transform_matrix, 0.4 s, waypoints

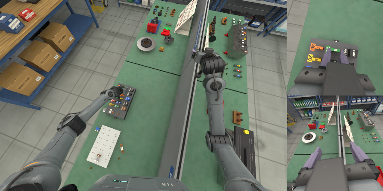R 684 -314 511, 85 -19 -49, -16 -98 9, 94. L 627 207 82, 56 -15 -81, -26 -96 0, 28. Base. Camera 216 3 973, 36 2 -93, 6 -100 0
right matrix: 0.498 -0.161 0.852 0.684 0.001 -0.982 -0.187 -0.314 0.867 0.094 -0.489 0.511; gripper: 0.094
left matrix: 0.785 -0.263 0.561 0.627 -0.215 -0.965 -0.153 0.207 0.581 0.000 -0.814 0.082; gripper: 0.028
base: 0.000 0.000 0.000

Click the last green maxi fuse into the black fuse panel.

left matrix: 0.785 -0.263 0.560 0.623 -0.215 -0.965 -0.152 0.208 0.581 -0.001 -0.814 0.064; gripper: 0.000
